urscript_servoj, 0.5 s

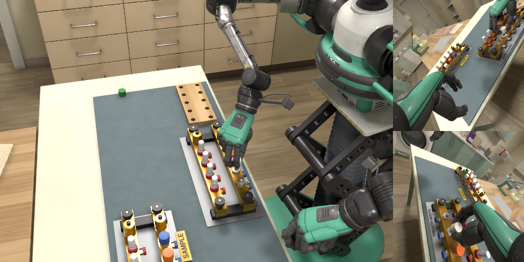R joints 100 24 -108 114 50 -54 69, 425 79 107, 2 1 -100, 79 62 2, 18, tips 15 31 124, 24 63 125, 6 65 126, -10 43 56, -22 42 51. L joints 100 102 -97 112 105 -54 -28, 417 418 169, 0 -1 -100, -85 53 0, 42, tips 15 -18 124, 24 -75 126, 6 -75 125, -9 -40 66, -21 -39 60. Torso joints 264. Base. Camera 821 857 945, -26 -72 -65, -94 34 0
servoj([1.7520, 0.4156, -1.8877, 1.9876, 0.8728, -0.9411, 1.2023]) # right
rq_move(208) # right
set_thumb([0.015, 0.031, 0.124]) # right
set_index([0.024, 0.063, 0.125]) # right
set_middle([0.006, 0.065, 0.126]) # right
set_ring([-0.010, 0.043, 0.056]) # right
set_little([-0.022, 0.042, 0.051]) # right
servoj([1.7461, 1.7804, -1.6870, 1.9462, 1.8310, -0.9434, -0.4837]) # left
rq_move(144) # left
set_thumb([0.015, -0.018, 0.124]) # left
set_index([0.024, -0.075, 0.126]) # left
set_middle([0.006, -0.075, 0.125]) # left
set_ring([-0.009, -0.040, 0.066]) # left
set_little([-0.021, -0.039, 0.060]) # left
set_torso([0.264])
set_base([0.000, 0.000, 0.0000])

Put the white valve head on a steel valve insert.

servoj([1.7484, 0.4084, -1.8996, 2.0063, 0.8222, -0.9707, 1.2291]) # right
rq_move(246) # right
set_thumb([0.016, 0.045, 0.120]) # right
set_index([0.023, 0.057, 0.124]) # right
set_middle([0.006, 0.056, 0.123]) # right
set_little([-0.022, 0.041, 0.051]) # right
rq_move(145) # left
set_index([0.023, -0.074, 0.126]) # left
set_base([0.000, 0.000, 0.0004])
